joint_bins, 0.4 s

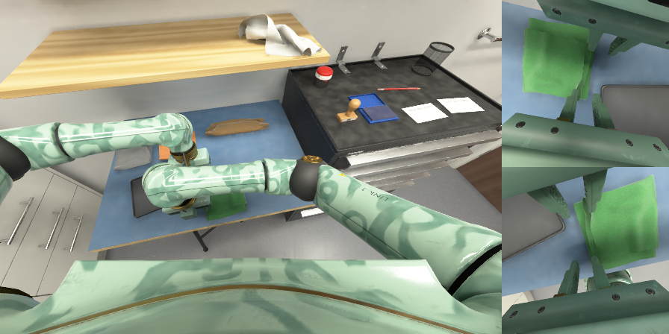R joints 61 -17 -91 83 93 -122 127, 297 158 857, 8 -4 -100, 21 -98 6, 24. L joints 77 44 -95 107 110 -91 -78, 389 168 861, -19 -11 -98, -20 98 -7, 27. Torso joints 343. Base. Head 0 58. Camera 133 0 1365, 53 0 -85, 0 -100 0

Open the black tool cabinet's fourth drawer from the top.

136 128 131 135 140 122 136 55 135 129 127 133 135 122 135 62 128 128 128 128 128 128
